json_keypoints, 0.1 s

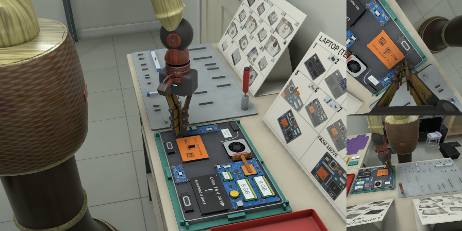R 467 -123 898, 0 0 -100, -86 51 0, 6. Camera 384 -1005 1539, 6 82 -56, 99 -10 -5
{"arm": {"points": [467.3, -123.2, 1017.7, 478.4, -129.9, 897.7, 456.3, -116.7, 897.7]}}

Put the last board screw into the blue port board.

{"arm": {"points": [467.5, -123.9, 1015.2, 476.1, -129.1, 895.2, 458.9, -118.8, 895.2]}}
